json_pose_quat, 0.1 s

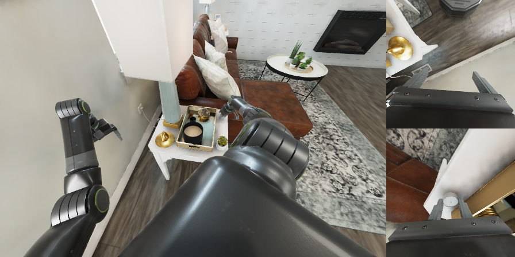R 406 -751 660, 32 -12 -94, 34 94 0, 37. L 598 -47 871, 0 0 -100, 0 100 0, 110. Camera 107 -63 1353, 43 -49 -76, -75 -66 0
{"right": {"position": [0.406, -0.751, 0.660], "rotation": [0.170, 0.169, 0.970, -0.030], "gripper": 0.037}, "left": {"position": [0.598, -0.047, 0.871], "rotation": [0.002, 0.000, -1.000, -0.001], "gripper": 0.110}}

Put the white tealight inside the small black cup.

{"right": {"position": [0.407, -0.749, 0.694], "rotation": [0.173, 0.152, 0.973, -0.029], "gripper": 0.034}, "left": {"position": [0.597, -0.047, 0.871], "rotation": [0.001, 0.000, -1.000, 0.000]}}
